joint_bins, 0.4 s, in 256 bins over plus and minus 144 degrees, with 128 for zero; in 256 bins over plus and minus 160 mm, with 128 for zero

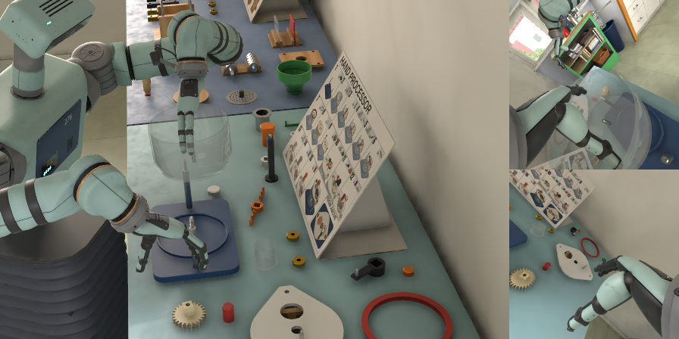R joints 100 99 -67 102 128 -76 25, 541 -348 230, 0 0 -100, 91 42 0, 81, tips 13 -10 103, 18 89 104, 3 89 105. L joints 99 49 -40 112 129 -103 48, 430 15 249, -2 5 -100, -31 95 5, 81, tips 12 20 96, 18 -110 90, 3 -120 87. Torso joints 155. Base. Camera 1019 -1280 1082, -28 79 -55, 95 31 -4

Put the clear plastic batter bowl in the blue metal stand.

128 128 128 128 128 128 128 255 128 128 128 128 128 128 128 128 128 126 124 128 128 126 129 123 255 128 128 128 128 128 128 128 128 128 128 128 128 128
